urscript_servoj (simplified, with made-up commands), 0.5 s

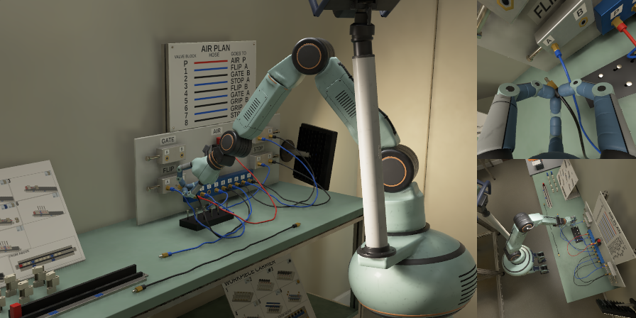R joints -18 26 112 28 -17 142, 604 176 135, 75 13 -65, -57 -37 -73, 9, tips 0 -12 130, 12 5 132, -12 5 132. Torso joints 275. Base. Camera -790 1548 659, 63 -74 -21, -76 -65 1
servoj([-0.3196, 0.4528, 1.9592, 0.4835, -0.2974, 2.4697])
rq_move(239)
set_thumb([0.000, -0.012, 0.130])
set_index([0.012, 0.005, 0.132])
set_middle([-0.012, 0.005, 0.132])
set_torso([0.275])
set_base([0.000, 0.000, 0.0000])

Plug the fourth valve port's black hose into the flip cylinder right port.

servoj([-0.1992, 0.5562, 1.9093, 0.4828, -0.4513, 2.5576])
rq_move(255)
set_thumb([0.000, -0.008, 0.129])
set_index([-0.003, 0.001, 0.121])
set_middle([0.002, 0.002, 0.122])
